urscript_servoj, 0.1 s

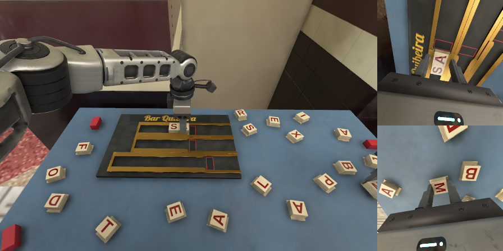R joints 53 93 -75 103 -93 69 -92, 323 -488 34, 0 0 -100, 98 22 0, 33. L joints 89 4 -109 57 99 -74 141, 536 17 47, 0 0 -100, -100 1 0, 48. Torso joints 412. Base. Head 0 46. Camera 121 0 466, 70 0 -72, 0 -100 0
servoj([0.9303, 1.6279, -1.3045, 1.8062, -1.6240, 1.1962, -1.6012]) # right
rq_move(179) # right
servoj([1.5499, 0.0658, -1.8964, 0.9893, 1.7361, -1.2845, 2.4656]) # left
rq_move(144) # left
set_torso([0.412])
set_base([0.000, 0.000, 0.0000])
set_head([-0.0003, 0.8007])

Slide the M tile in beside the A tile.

servoj([0.9635, 1.6198, -1.2461, 1.8568, -1.6224, 1.2889, -1.5321]) # right
rq_move(204) # right
servoj([1.6612, 0.1476, -1.8873, 1.1640, 1.7776, -1.3282, 2.4952]) # left
set_base([0.000, 0.000, 0.0001])
